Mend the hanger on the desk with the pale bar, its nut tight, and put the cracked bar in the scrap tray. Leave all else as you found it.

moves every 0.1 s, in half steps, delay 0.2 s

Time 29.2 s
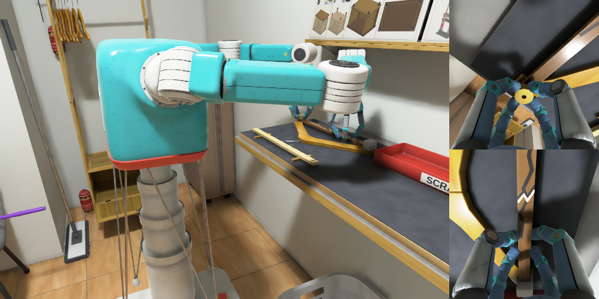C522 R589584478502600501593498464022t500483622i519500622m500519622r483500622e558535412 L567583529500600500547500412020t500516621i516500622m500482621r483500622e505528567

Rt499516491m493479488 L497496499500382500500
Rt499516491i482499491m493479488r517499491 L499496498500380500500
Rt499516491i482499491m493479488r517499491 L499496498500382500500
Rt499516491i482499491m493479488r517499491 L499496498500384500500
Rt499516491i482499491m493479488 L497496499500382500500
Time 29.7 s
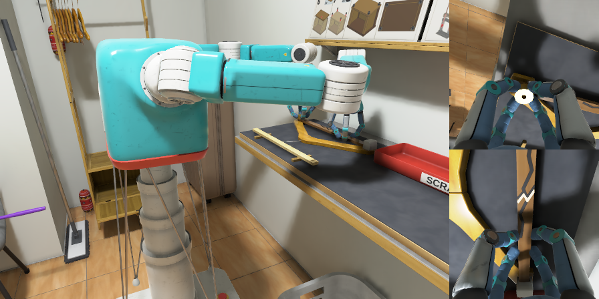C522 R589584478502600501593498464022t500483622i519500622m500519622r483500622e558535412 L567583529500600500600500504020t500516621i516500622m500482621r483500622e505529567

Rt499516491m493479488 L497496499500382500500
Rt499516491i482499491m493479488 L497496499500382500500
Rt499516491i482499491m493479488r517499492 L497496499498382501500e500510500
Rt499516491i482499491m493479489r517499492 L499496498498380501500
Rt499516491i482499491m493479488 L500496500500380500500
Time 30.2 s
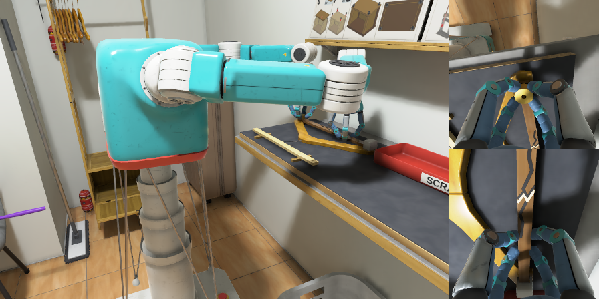C522 R589584478502600501593498464022t500483622i519500622m500519622r483500622e558534412 L567583529500600500542500591020t500516621i516500622m500482621r483500622e505530566

Rt499516491i482499491m493479488r517499491 L497496499500382500500
Rt499516491i482499491m493479488r517499491 L497496499500390500500
Rt499516491i482499491m493479488r518499491 L498496501500432500500
Rt499516491i482499491m493479488r517499491 L498496501500474500500
Rt499516491i482499491m493479488r517499491
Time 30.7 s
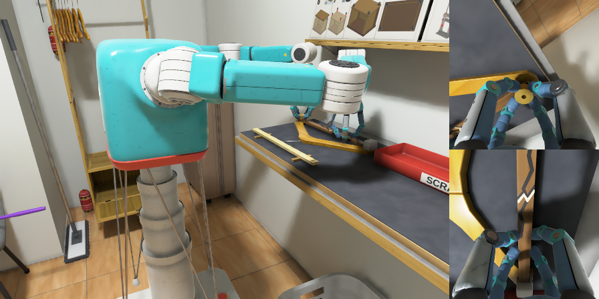C522 R589584478502600501593498464022t500483622i519500622m500519622r483500622e558535412 L567583528500600500442500581020t500516621i516500622m500482621r483500622e505531566

Rt499516491i482499491m493479488r517499491
Rt499516491i482499491m493479488r517499491 Lt500494497i488500494m500510495r512500494
Rt499516491i482499491m493479488r517499491 L499496498500502500500t500498499i496500498m500504498r504500498
Rt499516491i482499491m493479488r517499491 L499496498500510500500t500501500i501500500m500499500r499500500
Rt499516491i482499491m492479488r517499491 L499498498500550500500t500502500i502500500m500498500r498500500
Rt499516491i482499491m492479488r517499491 L499500498500594500500t500502500i502500500m500498500r498500500
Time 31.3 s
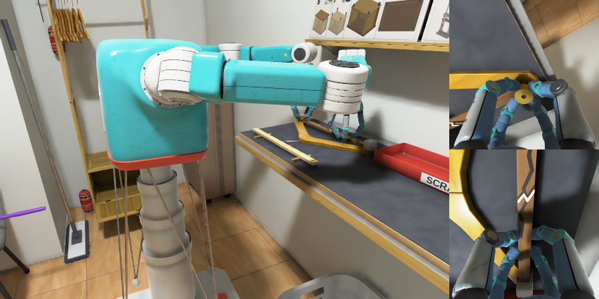C522 R589584478502600501593498464022t500483622i519500622m500519622r483500622e558535412 L567583529500600500439500579022t500517621i517500622m500482622r482500622e505531566

Rt499516491i482499491m492479488r517499491 L499500498500614500500
Rt499516491i482499491m492479488r517499491 L499498498499618498500
Rt499516491i482499491m492479488r517499491 L497496499499618498500m500501500
Rt499516491i482499491m492479488r517499491 L498496501502618499500
Rt499516491i482499491m492479488r517499491 L499496498502620499500
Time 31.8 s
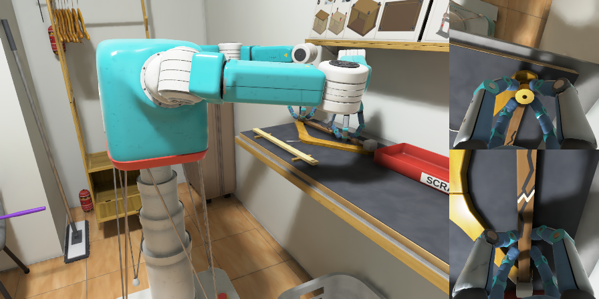C522 R589584478502600501593498464022t500483622i519500622m500519622r483500622e558535412 L567583528500600499525501597026t500519622i519500622m500479622r480500622e505530566

Rt499516491i482499491m492479488r517499491 L499496498500618500500
Rt499516492i482499491m492479489r517499492 L497498499500616500500
Rt499516492i482499491m492479489r517499492 L497498499500618500500
Rt499516491i482499491m492479488r517499491 L497496499500618500500
Rt499516491i482499491m492479489r518499491 L497496499499618498500
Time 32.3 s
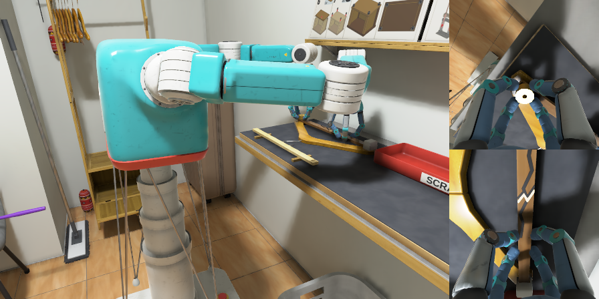C522 R589584478502600501593498464022t500483622i519500622m500519622r483500623e558535412 L567583529500600500598500519025t500519622i519500622m500481622r480500622e505529566

Rt499516491i482499491m492479489r517499491 L497498499499618498500
Rt499516491i482499491m492479489r517499491 L499498498500618500500
Rt499516491i482499491m492479489r518499491 L499496498502618499500
Rt499516491i482499491m492479489r517499491 L497496499502618499500
Rt499516491i482499491m492479488r517499491 L498496501500618500500i502500500m500499500
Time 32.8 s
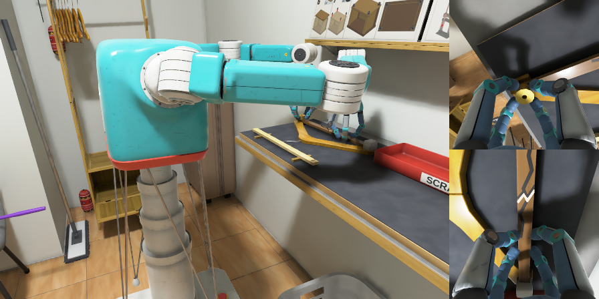C522 R589584478502600501593498464022t500483622i519500622m500519622r483500623e558535412 L567583528500600500561500421025t500519622i519500622m500481622r480500622e505528566

Rt499516491i482499491m492479489r517499491 L500498500500618500500
Rt499516491i482499491m492479489r517499491 L499498498500618500500t500501500
Rt499516491i482499491m492479489r517499491 L497496499500618500500
Rt499516491i482499491m492479489r517499491 L498496501500618500500
Rt499516491i482499491m492479489r517499491 L498496501500618500500t500501500i501500500m500499500r499500500
